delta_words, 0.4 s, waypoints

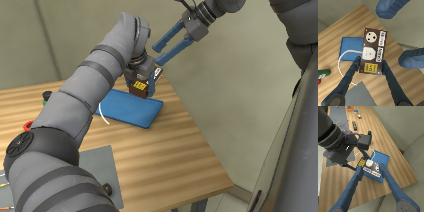R 2 332 666, -71 70 6, -13 -21 97, 50. L -60 434 636, 3 90 44, 89 18 -43, 64. Camera 624, 0 63 78, 100 0 0

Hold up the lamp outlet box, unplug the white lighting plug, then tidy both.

R left 24 down 29 near 2 tipaway 2 ccw 3 tipright 1 L up 2 away 3 ccw 1 close 10
